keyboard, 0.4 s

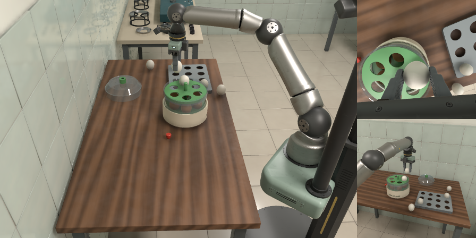R -4 654 1268, 0 100 0, 24 0 97, 43. Base. Camera 872, 0 60 80, 100 0 0

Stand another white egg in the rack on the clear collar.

> a11 r3 s42 q5 x2
